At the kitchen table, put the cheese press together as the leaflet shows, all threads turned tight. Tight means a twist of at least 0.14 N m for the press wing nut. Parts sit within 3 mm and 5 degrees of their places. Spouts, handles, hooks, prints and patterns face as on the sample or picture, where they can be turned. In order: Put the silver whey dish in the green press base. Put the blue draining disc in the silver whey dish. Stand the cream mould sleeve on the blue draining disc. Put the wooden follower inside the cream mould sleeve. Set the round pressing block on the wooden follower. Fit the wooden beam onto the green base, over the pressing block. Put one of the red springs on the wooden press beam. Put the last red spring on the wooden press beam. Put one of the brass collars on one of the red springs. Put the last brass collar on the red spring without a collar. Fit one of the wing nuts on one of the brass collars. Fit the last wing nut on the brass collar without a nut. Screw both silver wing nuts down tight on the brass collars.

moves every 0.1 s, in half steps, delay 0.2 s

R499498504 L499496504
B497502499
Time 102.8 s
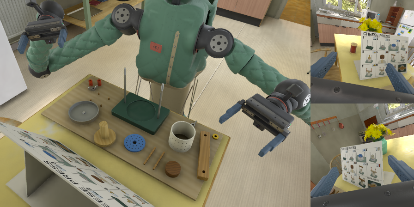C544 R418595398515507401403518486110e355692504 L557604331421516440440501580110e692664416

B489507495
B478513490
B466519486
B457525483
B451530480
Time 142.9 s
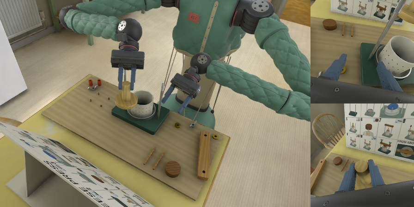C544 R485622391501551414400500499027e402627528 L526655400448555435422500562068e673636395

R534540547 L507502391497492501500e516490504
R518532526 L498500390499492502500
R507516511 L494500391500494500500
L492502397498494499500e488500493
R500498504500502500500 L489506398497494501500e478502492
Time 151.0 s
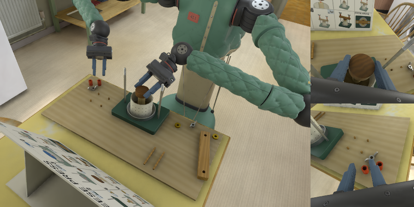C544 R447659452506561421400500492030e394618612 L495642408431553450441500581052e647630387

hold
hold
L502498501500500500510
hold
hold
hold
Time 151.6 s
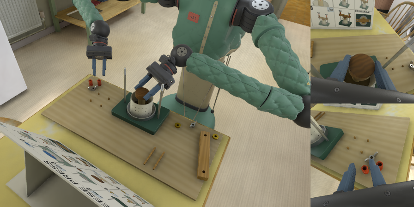C544 R447659452506561421400500492030e394618612 L495644408431553450441500581052e648631388

L504496501
L511488506
L520476514e507486498
L541472522500492500500e511484498
L564478524501482498491e517492500
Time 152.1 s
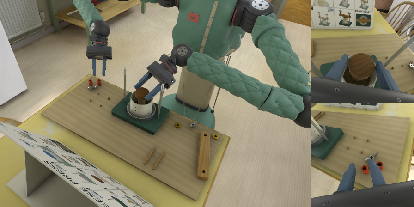C544 R447659452506561421400500492030e394618612 L496643408431553450441500581062e648631388

L581498513501474498500e526506505
L594518495501470498500e545512511
L597534470501468498500e558514515
L593536452503468499500
L586532441503470499500
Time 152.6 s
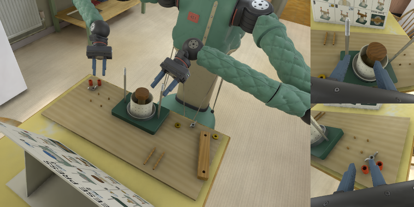C544 R447659452506561421400500492030e394618612 L514642411443554438427500568053e655629389

L584530435501470498500e570508520
L581526432501472498500e565498520
L582524430501472498500e564498522
L584522429503472499500e566498525
L585520434502474501500e565494526
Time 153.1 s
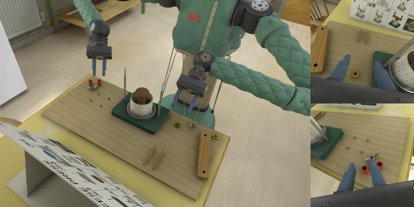C544 R447659452506561421400500492030e394618612 L536651394461555426412500547053e674631394

L582522441500476500500e557494526
L579526444501474498500e552496522
L557528457503478499500
L535530468500482500500
L516522485500490500500
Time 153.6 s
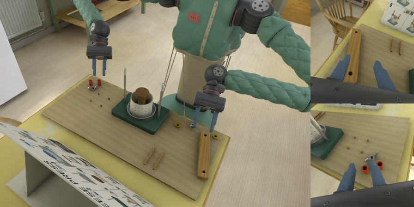C544 R447659452506561421400500492030e395618612 L556657378479557420403500525053e690629401

hold
hold
hold
hold
hold
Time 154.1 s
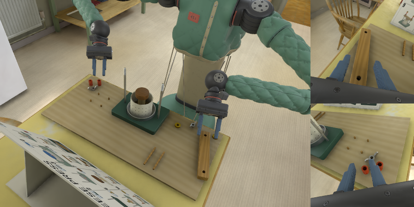C544 R447659452506561421400500492030e394618612 L559661375484557419402500519053e692631402

hold
L499498502
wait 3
L502508494
L500520489
L500530487
L500534489
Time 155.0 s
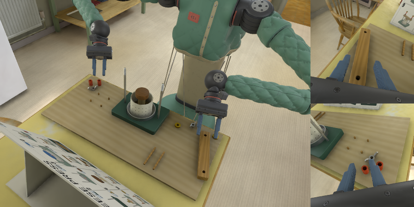C544 R447659452506561421400500492030e394618612 L559662375484557419402500519053e692631402

L500528494
L501518498
L502508501
L502504501
hold
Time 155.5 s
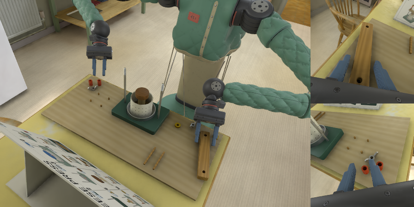C544 R447659452506561421400500492030e394618612 L558670372484557419402500519053e692634403

hold
L504498501500500500475
hold
hold
hold
hold
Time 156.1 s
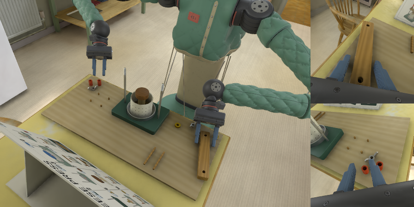C544 R447659452506561421400500492030e394618612 L558670372484557419402500519047e692635403

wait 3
L499482502500506500500
L495466502500514500500
L488450504499524502500e520468503
L480442507499532502500
L473440509500536500500
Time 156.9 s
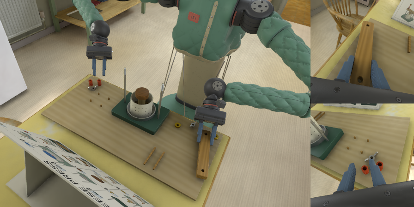C544 R447659452506561421400500492030e394618612 L558668372481557420403500524036e694633403

L468444511500538500500
L465450513499538502500
L462450516499538502500
L459448517499538502500
L459448517498538499500e494472493
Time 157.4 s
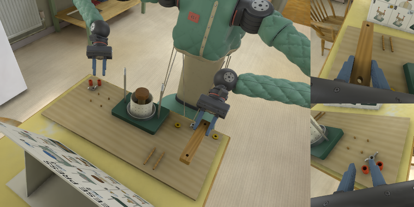C544 R447659452506561421400500492030e394618612 L550654375457557430415500553036e700624405

L459446519498538499500e495470492
L458444521499538502500e488474491
L457444522501538503500e489476489
L457444524499538502500
L458442527500538500500
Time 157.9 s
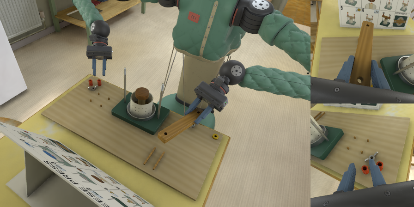C544 R447659452506561421400500492030e394618612 L539641379436557449438500578036e700617404

L457442529500538500500
L456444531499538502500
L457450529499538502500
L459454529499538502500
L460456532500538500500e461480479
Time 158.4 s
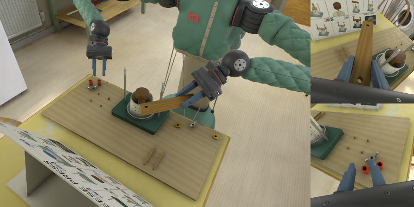C544 R447659452506561421400500492030e394618612 L527628386422557473468500595036e695611400

L461462536500538500500
L461466535500538500500
L461474535499538502500
L463478535499538502500
L468486535502536501500
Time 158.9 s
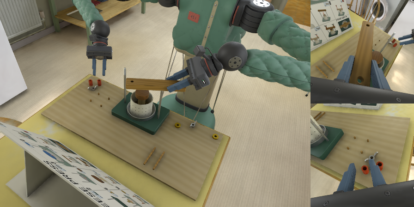C544 R447659452506561421400500492030e395618612 L517618394418557501501500600036e686607396

L470490534502536501500
L475498531499536502500
L479504526499534502500
L487510517500528500500
L496510509500520500500e475518493
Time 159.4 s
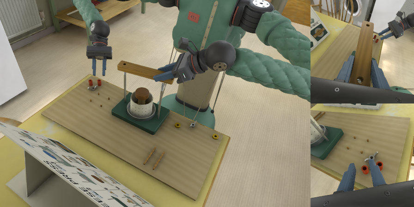C544 R447659452506561421400500492030e395618612 L508615402423557528534500594036e673611391

L500506504501510503500
hold
hold
hold
L504498501500500500500
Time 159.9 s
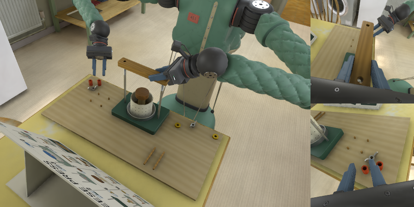C544 R447659452506561421400500492030e394618612 L505618405428556540548500587036e668614389

hold
R501502498 L504500500
R501512492 L503504499498500499500
R502524488 L503510499
R502532488 L503512499
R503530493 L503518499
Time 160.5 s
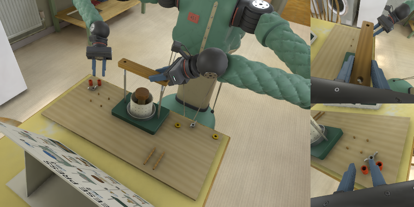C544 R446660452506561421400500492030e394619611 L505618405428557540548500588036e668614389

R503522497 L504524501
R503514499 L502534501
R503506499 L502540501
R502500501500500500481 L502542501
L504542501
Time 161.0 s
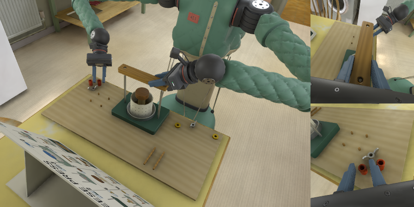C544 R446668449506561421400500492030e394623609 L505625404428557539548500588036e669617390

L504542501
L504538501
L502528501e497512501
L502518501
R504498501499500502494 L502506501
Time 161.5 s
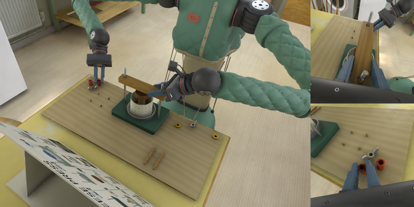C544 R446668449507561421400500492017e394623609 L505636404428557539548500587036e670623391

hold
hold
hold
L502500501499500497511
hold
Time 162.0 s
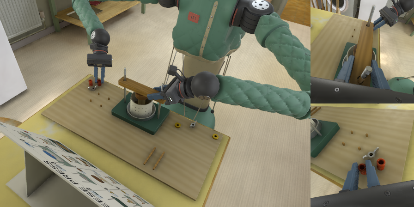C544 R447668450506560421400500492017e394623609 L505639404428557540548500588036e670623391

hold
hold
R504486500 L510490497
R510468497 L522480491
R528446489500502500500 L533472485500496500500
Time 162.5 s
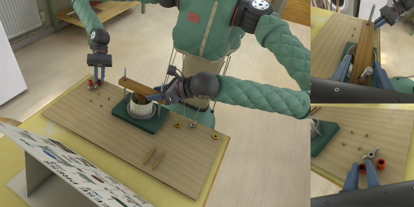C544 R447668450506561421400500492017e394623609 L505639404428558539548500588047e670623391

R553430479500504500500e490504443 L541468481500490500500
R573426470500506500500e487510416 L544474480500482500491
R584430463 L544486485500472500500
R590438459500504500500 L541500488500464500500
R590440455 L535508492500462500500
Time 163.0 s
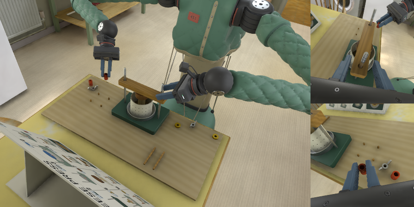C544 R458654445504561421400500495017e393622600 L514634400425558532540500592046e678619393

R589440450e502514364 L532520495500462500500
R587442445e508508360 L529526498498460499500
R583442444e513502362 L526528499499462497500
R583442439e521500358 L525530501501462498500
R577440437e529492361 L523534500500462500500
